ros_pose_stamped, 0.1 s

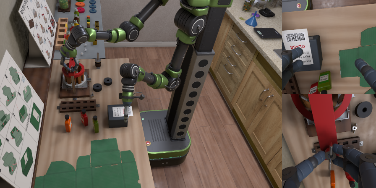R 698 114 224, 0 5 -100, -100 6 0, 9, tips 0 -14 145, 12 13 146, -12 12 146. L 406 435 176, 0 0 -100, 18 98 0, 90, tips 0 54 146, 12 -53 147, -12 -52 146. Base. Camera 555 1306 1170, -17 -70 -69, -98 16 9
right_pose: {position: {x: 0.6985, y: 0.1136, z: 0.2239}, orientation: {x: -0.684, y: 0.729, z: 0.019, w: 0.017}}
right_gripper: {position: 0.0087}
right_thumb: {thumb_x: 0.0000, thumb_y: -0.0135, thumb_z: 0.1450}
right_index: {index_x: 0.0115, index_y: 0.0126, index_z: 0.1462}
right_middle: {middle_x: -0.0115, middle_y: 0.0119, middle_z: 0.1457}
left_pose: {position: {x: 0.4058, y: 0.4351, z: 0.1764}, orientation: {x: 0.089, y: 0.996, z: 0.000, w: 0.001}}
left_gripper: {position: 0.0896}
left_thumb: {thumb_x: 0.0000, thumb_y: 0.0542, thumb_z: 0.1456}
left_index: {index_x: 0.0115, index_y: -0.0526, index_z: 0.1469}
left_middle: {middle_x: -0.0115, middle_y: -0.0525, middle_z: 0.1465}
base: {forward: 0.0000, left: 0.0000, turn_left: 0.000}

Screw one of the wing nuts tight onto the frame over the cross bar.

right_pose: {position: {x: 0.6990, y: 0.1127, z: 0.2229}, orientation: {x: -0.558, y: 0.829, z: 0.016, w: 0.019}}
right_gripper: {position: 0.0000}
right_thumb: {thumb_x: 0.0000, thumb_y: -0.0056, thumb_z: 0.1421}
right_index: {index_x: 0.0115, index_y: 0.0057, index_z: 0.1443}
right_middle: {middle_x: -0.0115, middle_y: 0.0063, middle_z: 0.1433}
left_pose: {position: {x: 0.4062, y: 0.4350, z: 0.1764}, orientation: {x: 0.089, y: 0.996, z: 0.000, w: 0.001}}
left_gripper: {position: 0.0903}
left_thumb: {thumb_x: 0.0000, thumb_y: 0.0545, thumb_z: 0.1455}
left_index: {index_x: 0.0115, index_y: -0.0524, index_z: 0.1467}
left_middle: {middle_x: -0.0115, middle_y: -0.0535, middle_z: 0.1462}
